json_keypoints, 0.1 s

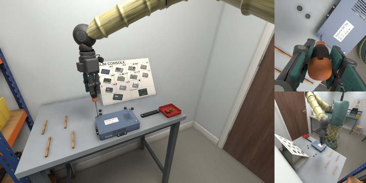R 838 -179 216, 1 1 -100, -99 10 -1, 30. Base. Camera 329 110 472, 57 -70 -44, -77 -63 1
{"arm": {"points": [837.3, -179.8, 336.4, 863.1, -181.3, 216.6, 813.3, -176.2, 216.2]}, "base": [0.0, 0.0, 0.000]}

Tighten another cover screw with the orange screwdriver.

{"arm": {"points": [837.5, -180.4, 332.1, 858.7, -182.1, 212.2, 817.4, -177.4, 212.0]}}
